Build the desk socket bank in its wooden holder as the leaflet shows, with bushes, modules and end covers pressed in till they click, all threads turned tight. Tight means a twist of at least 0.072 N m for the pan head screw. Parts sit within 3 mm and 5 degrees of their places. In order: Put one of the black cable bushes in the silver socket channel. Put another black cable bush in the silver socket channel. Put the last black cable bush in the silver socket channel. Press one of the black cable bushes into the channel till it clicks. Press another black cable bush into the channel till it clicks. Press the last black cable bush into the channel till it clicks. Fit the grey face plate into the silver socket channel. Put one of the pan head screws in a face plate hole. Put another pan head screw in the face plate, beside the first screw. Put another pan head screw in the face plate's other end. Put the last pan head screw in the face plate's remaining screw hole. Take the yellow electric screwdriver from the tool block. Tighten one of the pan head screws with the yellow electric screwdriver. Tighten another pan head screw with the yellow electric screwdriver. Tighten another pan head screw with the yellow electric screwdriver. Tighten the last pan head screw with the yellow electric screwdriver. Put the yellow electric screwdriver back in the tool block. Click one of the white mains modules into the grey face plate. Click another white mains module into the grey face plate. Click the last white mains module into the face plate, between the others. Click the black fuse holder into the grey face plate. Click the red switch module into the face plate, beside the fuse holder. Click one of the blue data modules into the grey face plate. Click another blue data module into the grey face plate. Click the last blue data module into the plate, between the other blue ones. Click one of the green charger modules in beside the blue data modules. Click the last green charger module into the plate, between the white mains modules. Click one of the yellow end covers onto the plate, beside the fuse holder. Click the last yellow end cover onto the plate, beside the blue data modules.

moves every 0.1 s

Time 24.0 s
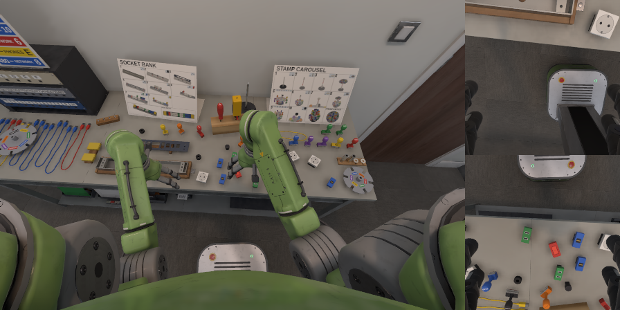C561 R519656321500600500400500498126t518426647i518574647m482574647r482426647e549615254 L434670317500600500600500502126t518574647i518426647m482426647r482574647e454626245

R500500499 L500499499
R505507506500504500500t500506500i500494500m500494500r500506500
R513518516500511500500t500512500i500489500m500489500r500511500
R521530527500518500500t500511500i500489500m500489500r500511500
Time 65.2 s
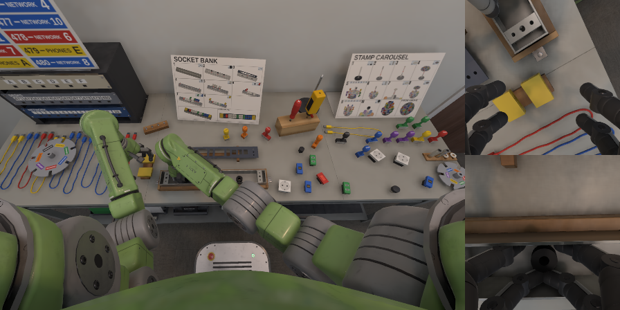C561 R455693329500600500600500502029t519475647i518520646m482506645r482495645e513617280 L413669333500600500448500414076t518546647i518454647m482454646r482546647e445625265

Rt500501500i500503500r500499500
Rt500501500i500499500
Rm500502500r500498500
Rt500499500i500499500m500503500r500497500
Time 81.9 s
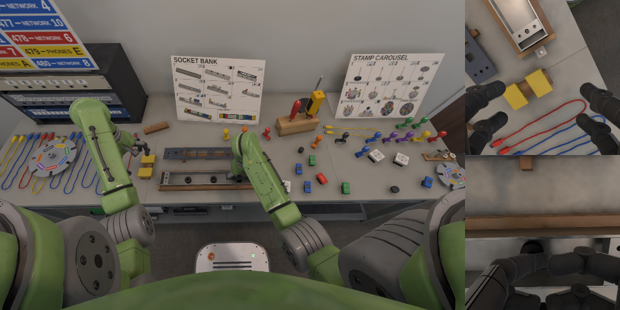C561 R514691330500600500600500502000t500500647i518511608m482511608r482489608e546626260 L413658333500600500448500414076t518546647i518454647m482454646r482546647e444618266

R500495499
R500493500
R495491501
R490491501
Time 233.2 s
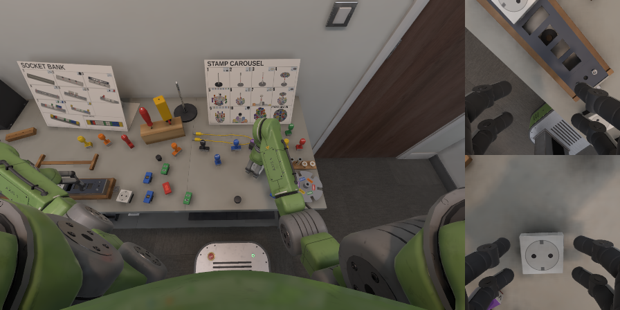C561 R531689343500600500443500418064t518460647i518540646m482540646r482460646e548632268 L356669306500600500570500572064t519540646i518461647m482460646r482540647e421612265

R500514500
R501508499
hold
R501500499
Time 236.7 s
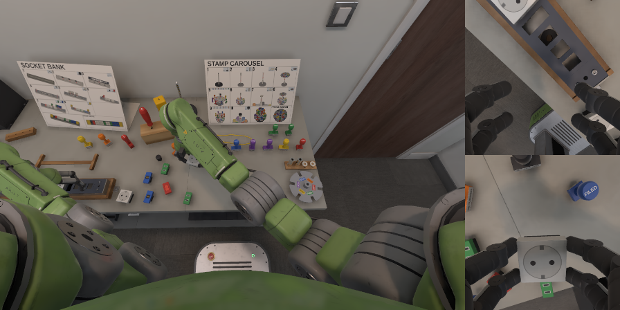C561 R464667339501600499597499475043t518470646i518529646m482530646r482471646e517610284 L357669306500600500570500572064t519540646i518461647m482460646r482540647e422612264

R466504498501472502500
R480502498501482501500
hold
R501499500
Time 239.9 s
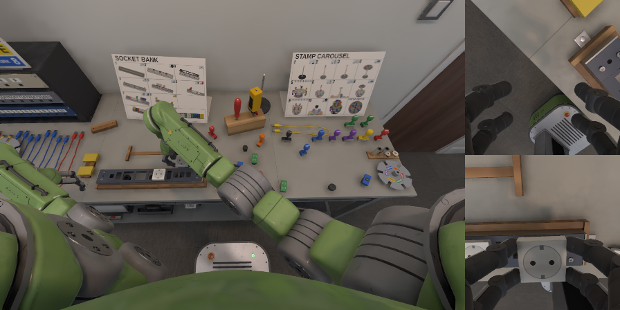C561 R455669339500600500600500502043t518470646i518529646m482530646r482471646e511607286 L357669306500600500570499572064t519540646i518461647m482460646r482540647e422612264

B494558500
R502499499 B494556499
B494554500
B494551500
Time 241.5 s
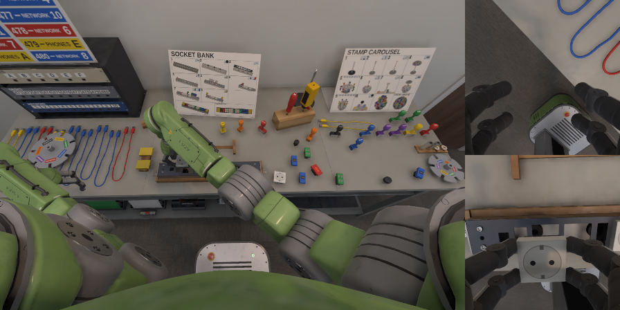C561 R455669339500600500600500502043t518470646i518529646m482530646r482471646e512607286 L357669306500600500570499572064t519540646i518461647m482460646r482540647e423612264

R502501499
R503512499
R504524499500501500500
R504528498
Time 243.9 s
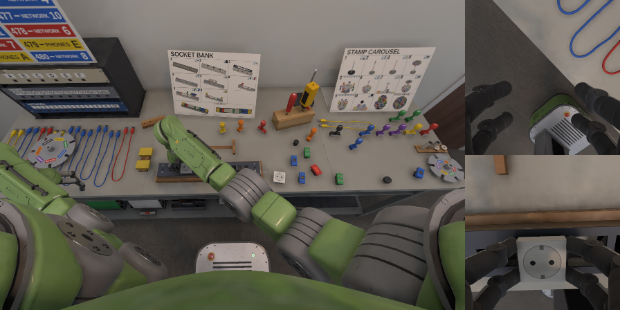C561 R456684339500600500600500501046t518468646i518530646m482531646r482469646e512613286 L357669306500600500570500572064t519540646i518461647m482460646r482540647e422612264

Rt500499500i500501500m500501500r500499500
Rt500499500i500502500m500502500r500499500
Rt500498500i500502500m500502500r500498500
Rt500494500i500506500m500506500r500494500
Rt500495500
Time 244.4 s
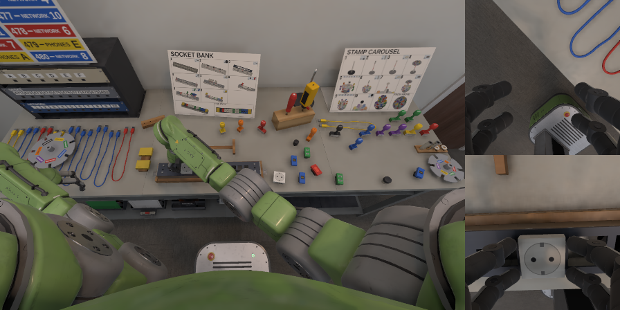C561 R456684339500600500600500501053t518465646i518534646m482534646r482466646e512613286 L357669306500600500570500572064t519540646i518461647m482460646r482540647e422612264

hold
hold
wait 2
R501494499
R501484499i500501501
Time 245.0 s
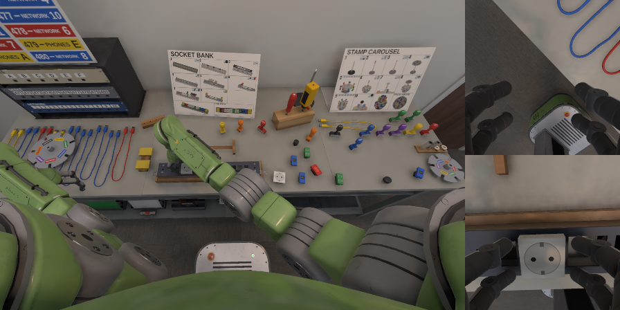C561 R456683339500600500600500501059t518462646i518537646m482538646r482462646e512612286 L357669306500600500570500572064t519540646i518461647m482460646r482540647e422612264

R505481499500500499500
R513487499501500496500
R520496499500500494500
R521501500500500494500
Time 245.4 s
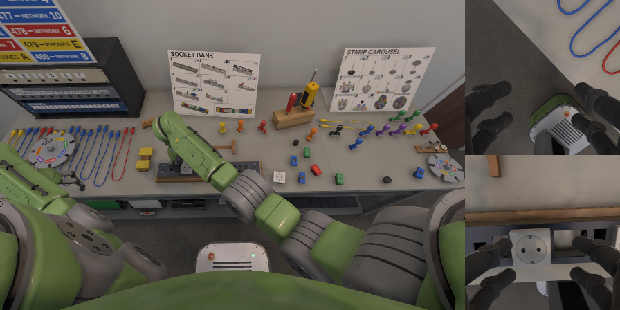C561 R460678339504600500600496501061t518462646i518538647m482538646r482462646e513611285 L357669306500600500570499572064t519540646i518461647m482460646r482540647e422612265

R517503500500500495500
R509504499
R503507499
R501511499
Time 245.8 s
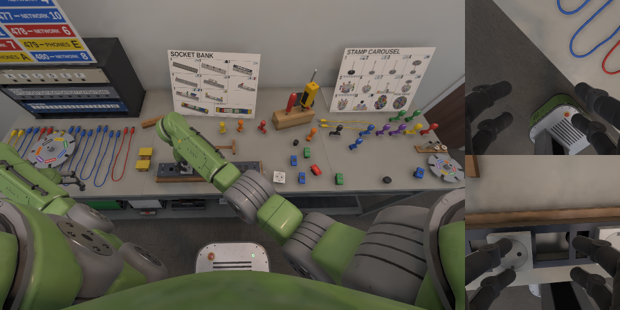C561 R464680339509600500600491501061t518462646i518538647m482538646r482462646e514612285 L357669306500600500570500572064t519540646i518461647m482460646r482540647e422612264

R501513498
R502516498r500499501
R503518498r500497502
Rt500497502
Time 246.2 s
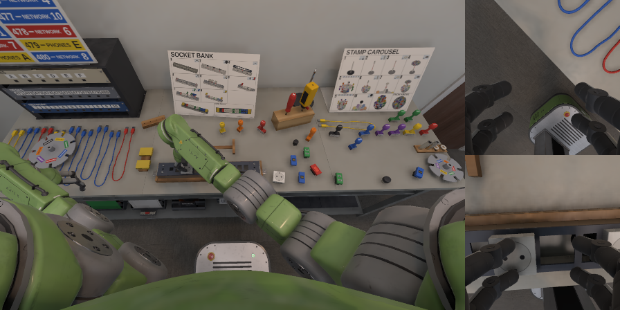C561 R463682340506600501600494501057t518466645i518538647m482538646r482466644e514613286 L356668306500600501570499572064t519540646i518461647m482460646r482540647e421612266

R505516499t500495502r500494503
Rt500493503r500492504
Rr500491504
R506510498t500502502i500494500m500495501r500502503 L510499504500503500500
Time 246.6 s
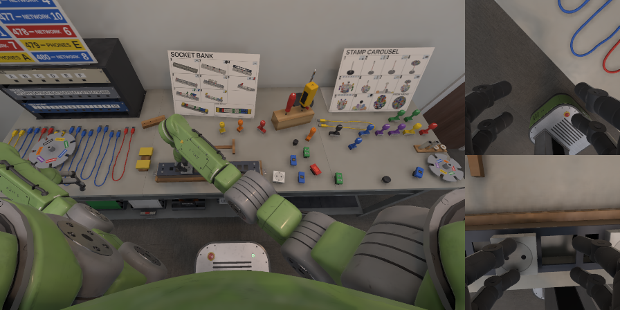C560 R463682341505600501600495501056t518467646i518538647m482538646r482467645e514614286 L356669307500600501570499572064t519540646i518461647m482460646r482540647e421612266

R506500498t500504501i500489500m500490501r500504502 L526498510500509500500
R507487499499502496500t500505500i500495500m500495500r500504501 L543497516500516500500
R511472499500503497500t500505500i500494500m500495500r500506500 L555495518500520500500
R525464499501507499500t500508498i500489497m500489497r500510497 L563494517500522500500
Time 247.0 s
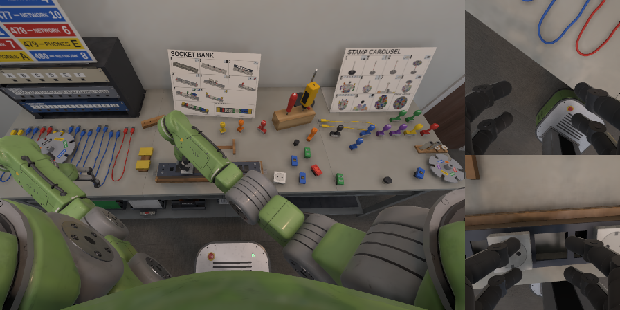C561 R466676339507600500600493499044t518471647i518531647m482531647r482470647e516612283 L372668311500600501582500557064t519540646i518461647m482460646r482540647e433613261

R545472498501511499500t500523492i500468488m500468488r500531488 L566494517500523499500
R560481499501515500500t500504499i500495499m500495499r500506499 L566495518500524499500e526504491
R564485502501516500500t500492502i500510503m500510503r500491503 L564497519500523499500
R564486505500516500500m500517506 L563499520500523499500
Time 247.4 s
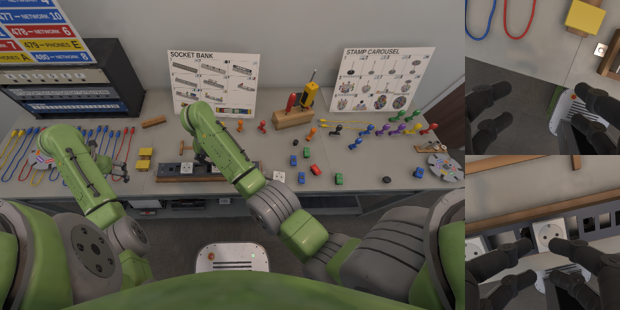C561 R486667340506600501598494480023t518479645i518518644m482518644r482482644e528614278 L398666319499600501596500527064t519540646i518461647m482460646r482540647e444615258

R564486507500516499500 L563499521500523499500e515505495
R564486508500517499500 L564499520500523499500e512507498
R564486509500517500500 L564500519500523499500e510506500
R564485510500516500500 L565499519500524499500
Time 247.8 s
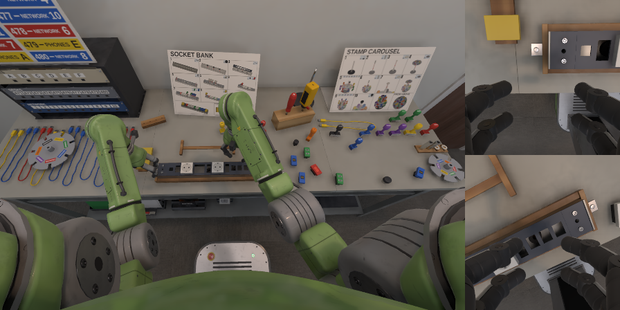C561 R512661343505600500590495458038t518473646i518527646m482527647r482473646e540613274 L424666327499600500600501494064t519540646i518461647m482460646r482540647e450617256

R565486509500516500500 L565499519500524499500
R565486508501516500500 L565499516500523498500
R565486507501517500500 L566500511500523498500
R565486505501516500500 L566501504500523499500
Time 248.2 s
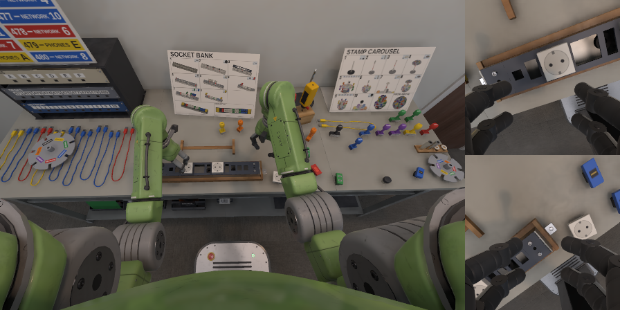C561 R539656347504600500578497438039t518473646i518527646m482527647r482473646e548611273 L451665334500600500592500461064t519540646i518461647m482460646r482540647e453616258

R565486503500516501500 L566501498501523499500
R564486499500516501500 L566502491501523499500
R564486496501516501500 L566502486500523499500
R564486492501516500500 L566503485500523499500
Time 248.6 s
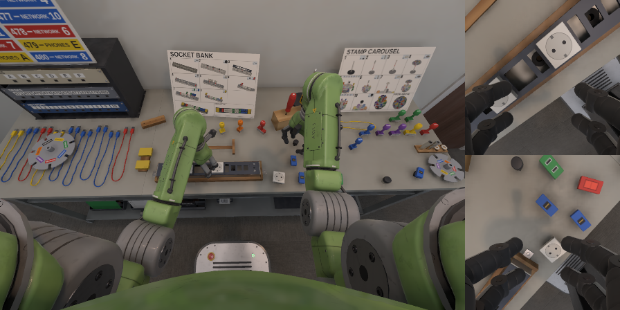C561 R565651347501600500562499422039t518473646i518527646m482527647r482473646e555608273 L478666331499600500575501433064t519540646i518461647m482460646r482540647e457616258

R562486490501516500500e518494503 L565503486500523499500e514503507
R555487489500515500500 L565504489499524499500e518504512
R546490490500512500500 L566504493499524499500
R530492494500508500500 L566504498500523499500
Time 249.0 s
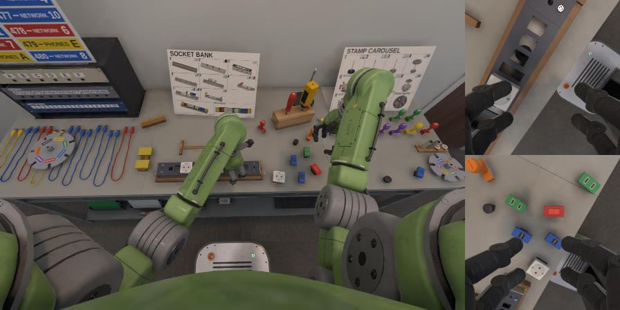C561 R588645344500600500545500410039t518473646i518527646m482527647r482473646e562604274 L504667327499600500548500412064t519540646i518461647m482460646r482540647e465616263

R514496497 L567505502500523499500
L566506505500523498500
Re500507501 L565507507500523498500
L562513507501523498500
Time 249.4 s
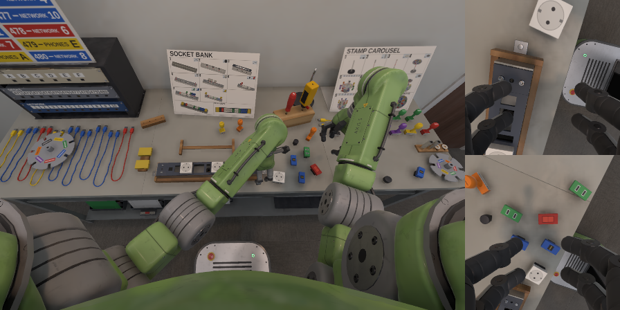C561 R592644343500600500542500409039t518473646i518527646m482527647r482473646e564604274 L531670329499600499517499402064t519540646i518461647m482460646r482540647e480614273

L559522507501523499500
L546529505501521499500
L530532503501517498500
R498499498 L514526501501512498500
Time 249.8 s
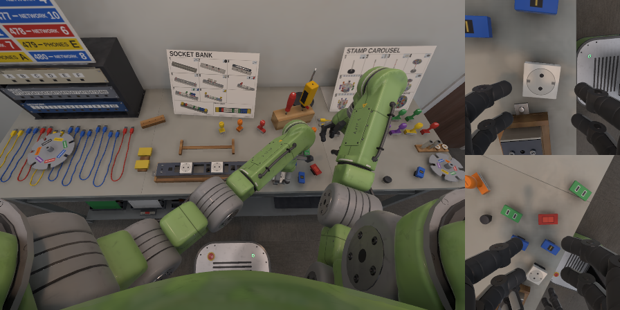C561 R591644343500600500542500409039t518473646i518527646m482527647r482473646e563604274 L551682331499600499488499401064t519540646i518461647m482460646r482540647e493612280

L504513500
hold
hold
L500499500
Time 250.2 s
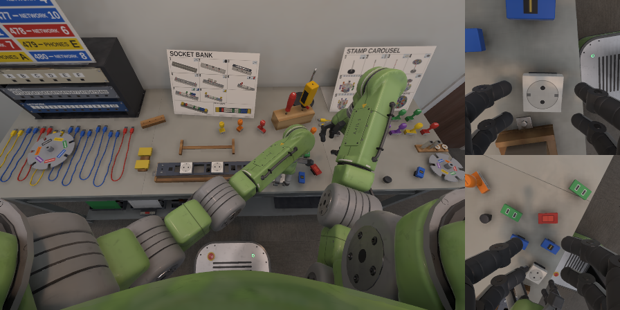C561 R591644343500600500542500409039t518473646i518527646m482527647r482473646e563604274 L552685331500600500483500401064t519540646i518461647m482460646r482540647e495613281

hold
hold
hold
hold
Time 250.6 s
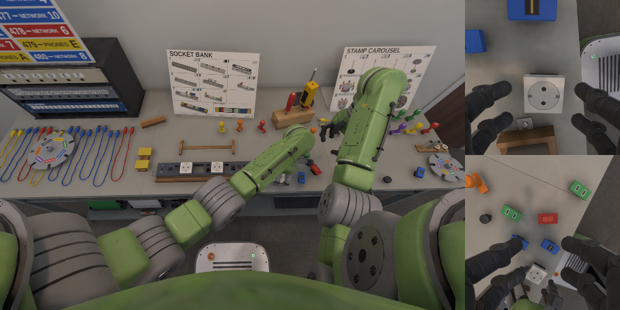C561 R591644343500600500542500409039t518473646i518527646m482527647r482473646e563604274 L552685332500600500483500401064t519540646i518461647m482460646r482540647e495613281

R497499498 L497499499
hold
R498499499 L497500499
hold
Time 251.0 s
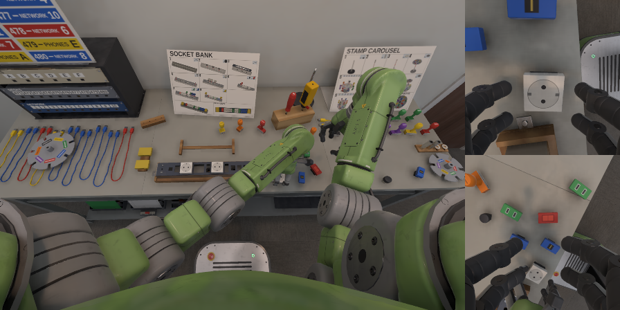C561 R591644343500600500542500409039t518473646i518527646m482527647r482473646e563605274 L552685332500600500483500401064t519540646i518461647m482460646r482540647e494613281

hold
L501506498
L502513498
L501515498
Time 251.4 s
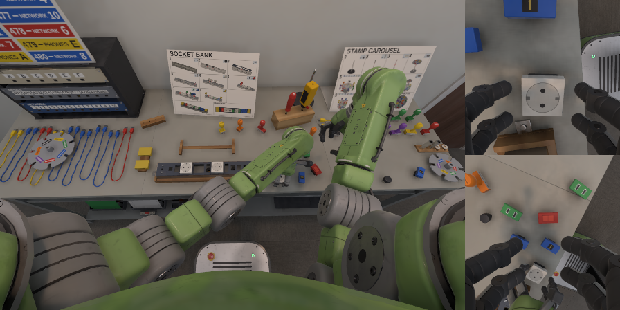C561 R591644343500600500542500409039t518473646i518527646m482527647r482473646e563605274 L552688331500600500483500401064t519540646i518461647m482460646r482540647e495614281

L500513499
L499508499
hold
hold
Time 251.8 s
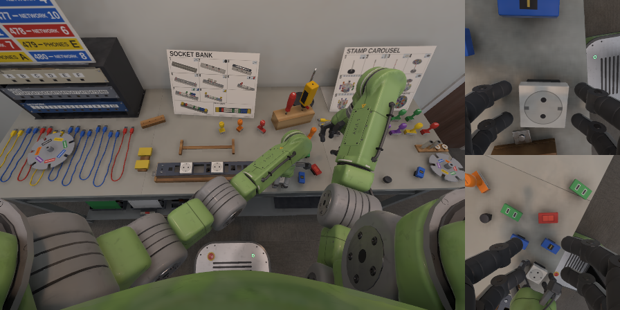C561 R591644343500600500542500409039t518473646i518527646m482527647r482473646e563605274 L552692331500600500483500401064t519540646i518461647m482460646r482540647e495615281

hold
Lt500497500i500503500m500503500r500497500
L499500498t500492500i500505500m500508500r500492500
Lt500494500i500505500m500505500r500490500
Lt500495500i500505500m500505500r500495500
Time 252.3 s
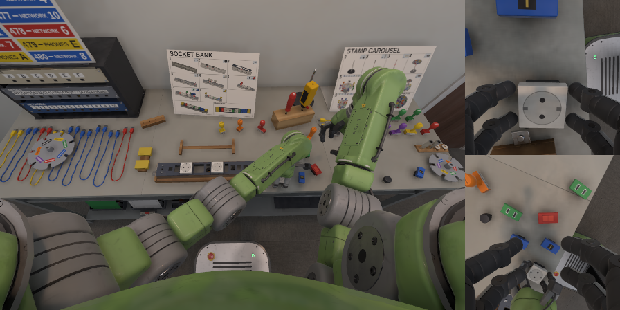C561 R591644343500600500542500409039t518473646i518527646m482527647r482473646e563605274 L552692331500600500483500401053t519533646i518465647m482466646r482533647e495615281

Lt500496500i500505500m500505500r500496500
Lt500499500i500502500m500501500
Lt500488497i500518495m500518496r500480495
Lt500473491i500538485m500538485r500461484
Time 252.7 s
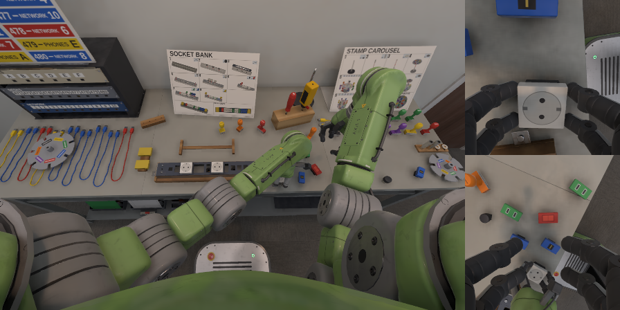C561 R591644343500600500542500409039t518473646i518527646m482527647r482473646e563605274 L552692331500600500483500401044t519529646i518470646m482469646r482529646e495615281

Lt500465485i500548475m500549475r500451474
L499496499t500471488i500541481m500542481r500458480
L498481499t500478492i500533487m500533487r500466486
L498464499t500484495i500526492m500526492r500474491e496494498
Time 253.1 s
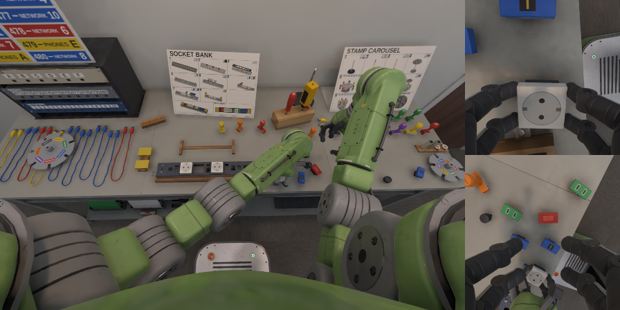C561 R591644342500600500542500409039t518473646i518527646m482527647r482473646e563605274 L552687331500600500483500401043t519528646i518470646m482470646r482528646e495614280

L495449500t500487496i500521494m500521494r500479493e495492498
Re501504502 L487444501500499500500t500489497i500518495m500518495r500481494e492489498
L468454503500498500500i500517496r500482495
L450470504499497501500t500487497i500520495m500521495r500478494
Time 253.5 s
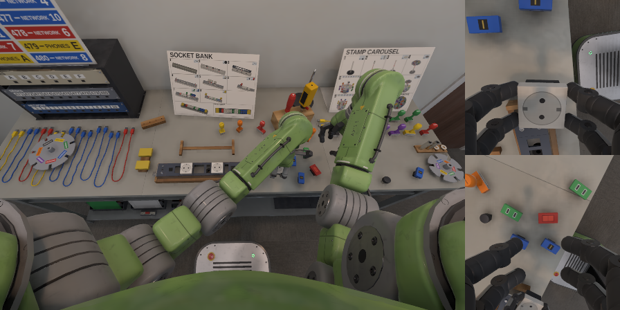C561 R591645343500600500542500409039t518473646i518527646m482527647r482473646e563607274 L543669332501600501485501401044t519529646i518470646m482470646r482529646e489613278

R498499499 L438483504499496501500t500485496i500522493m500523493r500476492
L435490505499496501500i500523493
L433495505499496501500i500522494r500477493
L434497506500496501500t500486496i500521494m500522494r500478493
